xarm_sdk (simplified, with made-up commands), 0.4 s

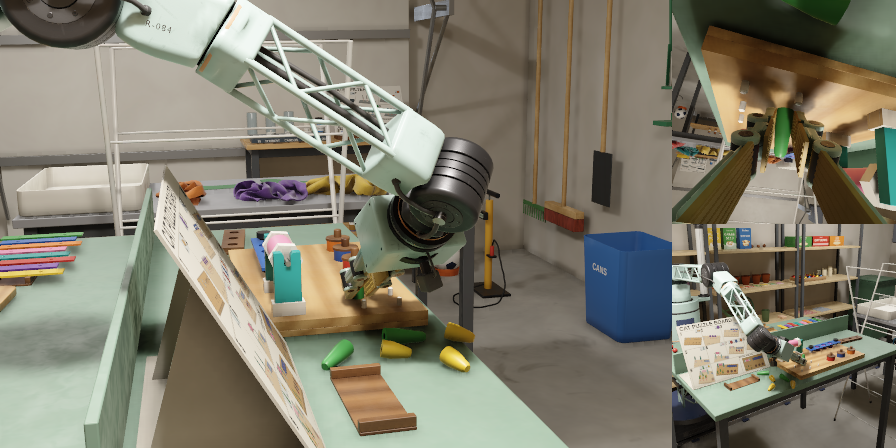R 1043 263 56, -15 81 -57, -98 -18 0, 21. Base. Camera 793 -897 396, 18 96 -20, 98 -18 -2
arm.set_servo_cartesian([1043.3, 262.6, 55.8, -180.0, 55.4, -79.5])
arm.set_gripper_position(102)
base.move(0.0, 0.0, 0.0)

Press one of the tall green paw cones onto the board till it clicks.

arm.set_servo_cartesian([1044.2, 262.9, 59.8, -180.0, 55.8, -79.4])
arm.set_gripper_position(157)
